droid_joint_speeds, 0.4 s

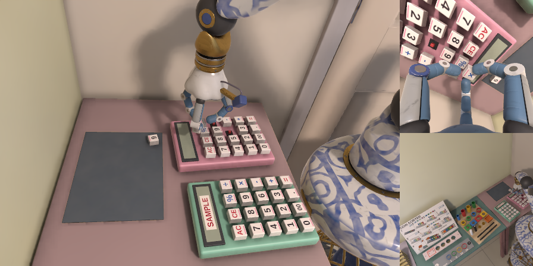R joints -15 26 -41 113 23 49 -45, 451 -129 65, 0 1 -100, 99 12 0, 23, tips 0 -19 132, 18 9 133, -17 9 133. Torso joints 517. Base. Camera 561 385 505, -16 -73 -67, -99 11 11

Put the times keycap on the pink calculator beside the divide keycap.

[0.19, -0.12, -0.05, 0.24, -0.05, -0.12, -0.23, 0.86, 0.000, 0.000, 0.000, 0.000, 0.000, 0.000, 0.000, 0.000, 0.000, 0.000, 0.000, 0.000, 0.000]
